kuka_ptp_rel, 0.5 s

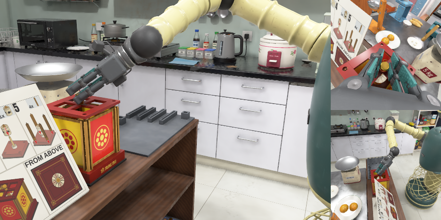R joints 115 14 71 105 53 51 84, 784 237 225, 71 40 -58, 50 -87 0, 22. Torso joints 537. Base. Camera 209 948 468, 38 -87 -31, -91 -41 1

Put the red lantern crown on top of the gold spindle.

PTP_REL {A1 -0.50, A2 -0.05, A3 -0.26, A4 0.07, A5 -0.79, A6 -0.03, A7 0.46}
GRIP(0.0)
